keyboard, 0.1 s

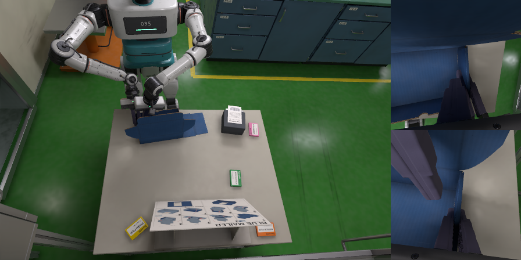R -202 1055 606, 15 74 -66, -98 0 -22, 9. L -163 976 609, -23 97 -5, -93 -24 -28, 0. Base. Camera 1885, 8 86 50, 100 -9 0

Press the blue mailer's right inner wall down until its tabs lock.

R> x1 L> a11 f8 s5 e1
